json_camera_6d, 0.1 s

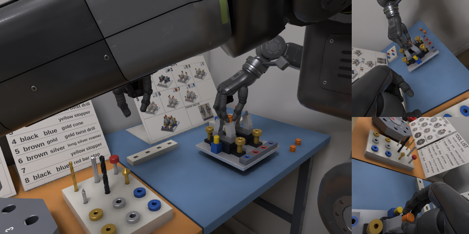R 160 0 751, -2 94 35, -98 5 -17, 9, tips 15 36 124, 24 59 125, 6 60 124, -10 43 56, -22 42 51. L -88 -19 552, 4 93 35, -73 27 -63, 14, tips 15 -26 124, 15 -67 126, 6 -43 74, -10 -40 66, -21 -39 59. Base. Camera 425, -4 -93 -36
{"right": {"position": [0.160, 0.000, 0.751], "rotation": [0.175, 0.347, -0.921, -0.984, 0.046, -0.170], "gripper": 0.009, "thumb": [0.015, 0.036, 0.124], "index": [0.024, 0.059, 0.125], "middle": [0.006, 0.060, 0.124], "ring": [-0.010, 0.043, 0.056], "little": [-0.022, 0.042, 0.051]}, "left": {"position": [-0.088, -0.019, 0.552], "rotation": [0.681, 0.235, -0.694, -0.732, 0.269, -0.627], "gripper": 0.014, "thumb": [0.015, -0.026, 0.124], "index": [0.015, -0.067, 0.126], "middle": [0.006, -0.043, 0.074], "ring": [-0.010, -0.040, 0.066], "little": [-0.021, -0.039, 0.059]}, "base": [0.000, 0.000, 0.000]}

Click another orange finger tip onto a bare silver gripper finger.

{"right": {"position": [0.160, 0.003, 0.752], "rotation": [0.175, 0.342, -0.923, -0.985, 0.052, -0.167], "gripper": 0.000, "thumb": [0.015, 0.038, 0.123], "index": [0.023, 0.058, 0.125], "middle": [0.006, 0.059, 0.124], "ring": [-0.010, 0.044, 0.055], "little": [-0.021, 0.041, 0.052]}, "left": {"position": [-0.088, -0.019, 0.552], "rotation": [0.681, 0.234, -0.694, -0.732, 0.269, -0.626], "gripper": 0.014, "thumb": [0.015, -0.026, 0.124], "index": [0.014, -0.066, 0.126], "middle": [0.006, -0.043, 0.074], "ring": [-0.010, -0.040, 0.066], "little": [-0.021, -0.039, 0.059]}, "base": [0.000, 0.000, 0.000]}
